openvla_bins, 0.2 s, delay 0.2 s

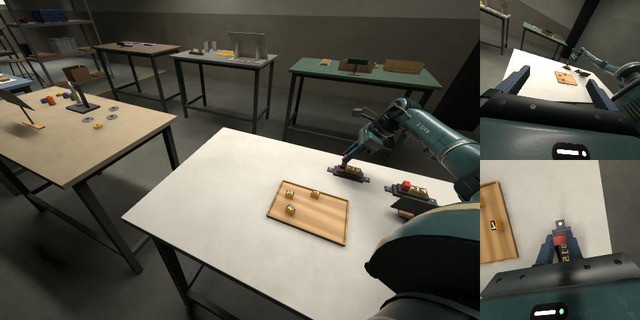R 377 -13 707, -39 60 70, 44 -55 71, 24. L -317 61 223, 70 -38 60, 71 25 -66, 110. Base. Head -25 38. Camera 504, 0 -79 -61

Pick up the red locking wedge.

128 130 131 128 129 129 32 128 128 128 128 128 128 255 128 128 128 128 128
